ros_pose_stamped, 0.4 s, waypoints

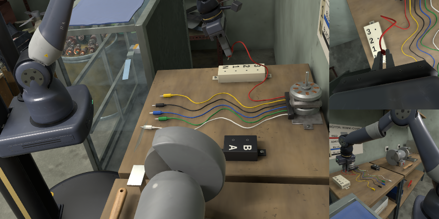R 674 7 122, 31 -9 -95, -28 -96 0, 11. Camera 449 -1005 647, -1 82 -57, 98 -9 -15
pose: {position: {x: 0.6739, y: 0.0069, z: 0.1216}, orientation: {x: 0.977, y: -0.138, z: 0.159, w: 0.022}}
gripper: {position: 0.0113}

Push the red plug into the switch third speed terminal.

pose: {position: {x: 0.7281, y: 0.0038, z: 0.1176}, orientation: {x: 0.942, y: -0.132, z: 0.305, w: 0.042}}
gripper: {position: 0.0004}
